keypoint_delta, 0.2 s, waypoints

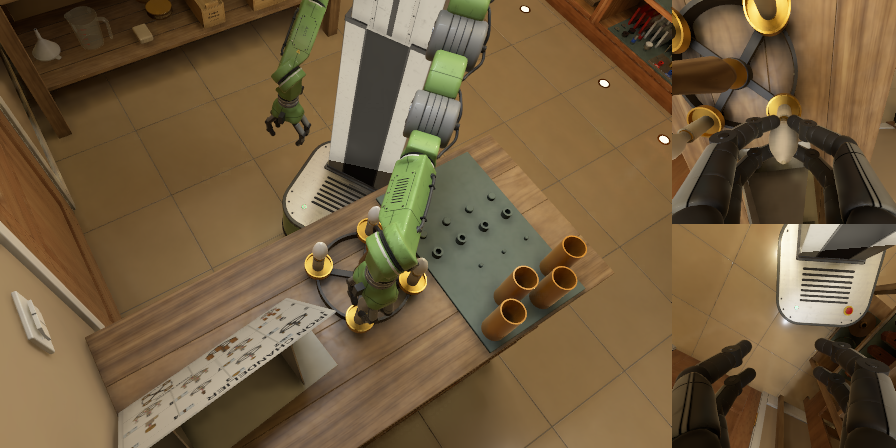R -42 1327 1036, 0 100 0, 92 0 -39, 70, tips 18 -43 147, 18 43 147, -18 43 147, -18 -43 147. L 149 1040 378, -4 100 -1, 45 1 -89, 7, tips 19 10 146, 18 -12 146, -18 -15 146, -18 14 147. Base. Camera 2029, 7 88 48, 100 -8 0

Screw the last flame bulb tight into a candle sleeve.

R500500501496500501505500497t500500500i500500500m500500500r500500500 L498506500500500505506500493t499496498i500507497m500510496r500490496 B500500500
